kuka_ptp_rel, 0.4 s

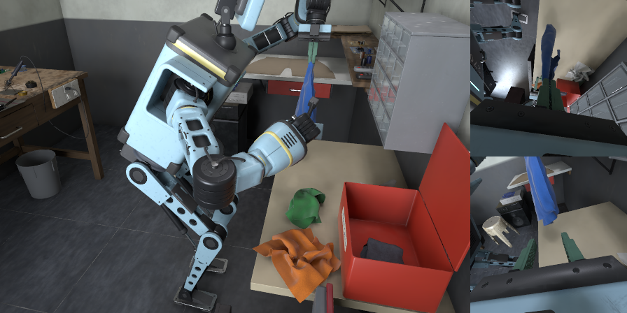R joints 92 61 -64 125 -60 44 -46, 420 -92 197, -1 91 -41, 100 0 -2, 50. L joints 143 45 -73 110 123 -89 -16, 421 122 373, 1 -43 -90, 100 0 1, 2. Torso joints 338. Base. Camera 430 -1146 672, -19 85 -49, 97 22 0

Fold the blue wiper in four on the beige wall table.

L: GRIP(0.0)
